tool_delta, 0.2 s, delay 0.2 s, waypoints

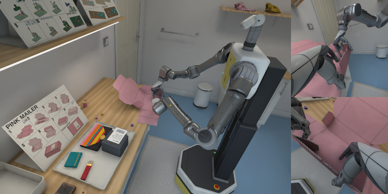R 169 818 1249, 33 93 -17, -94 33 -4, 49, tips 11 3 134, 15 89 139, 7 47 75, -11 44 67. L 167 797 1081, 28 85 44, 36 33 -87, 29, tips 15 -20 122, 16 -84 125, 7 -47 80, -11 -43 71. Base. Camera 851, 4 55 83, 100 -7 0

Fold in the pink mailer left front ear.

R498502513504501501482t501518500i501502499m500500498r500500498 L479489438501499499499t500500500i501503499m500500500r500500499 B500500500
